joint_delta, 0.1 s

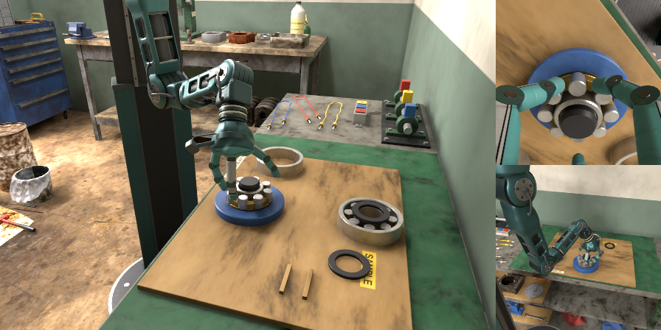R joints -28 5 109 -29 -86 -136, 428 124 73, 0 0 -100, -93 37 0, 90, tips 0 -27 153, 23 13 153, -93 54 139. Torso joints 782. Base. Camera 1130 -70 502, -85 27 -46, 31 95 -1

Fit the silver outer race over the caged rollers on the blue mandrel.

R484511549493442483497t500474500i523513500m544474515 B500500500
